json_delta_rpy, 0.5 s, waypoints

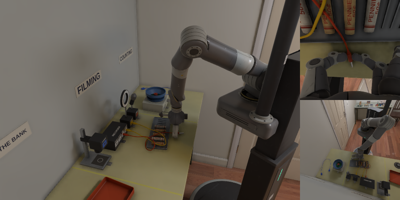R 376 205 3, 0 -5 -100, 65 -75 4, 11, tips 0 -20 156, 30 125 157, 0 15 160, -30 124 157. Base. Camera -378 960 834, 70 -52 -49, -60 -80 -1

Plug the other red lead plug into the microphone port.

{"arm": {"position": {"x": -0.3, "y": 0.0, "z": -1.6}, "rotation": {"roll": -0.2, "pitch": -0.1, "yaw": 0.0}, "grip": 0.00, "thumb": {"thumb_x": 0.0, "thumb_y": 13.6, "thumb_z": -6.2}, "index": {"index_x": 0.0, "index_y": -14.0, "index_z": 11.1}, "middle": {"middle_x": 0.0, "middle_y": -21.1, "middle_z": -11.7}, "ring": {"ring_x": 0.0, "ring_y": -14.2, "ring_z": 11.5}}}
